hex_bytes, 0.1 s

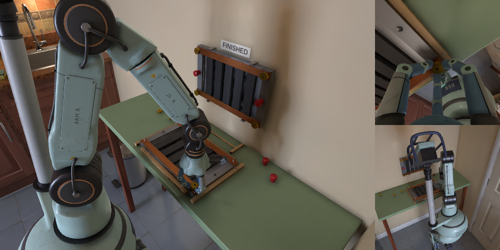R 15 632 518, 0 100 0, -54 0 -84, 20, tips 0 -18 146, 15 9 146, -17 9 146. Base. Camera 677, -1 59 80, 100 2 0

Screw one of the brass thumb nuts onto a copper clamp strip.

800800800802800A59F5B80080080080D7F980A800800800800800800
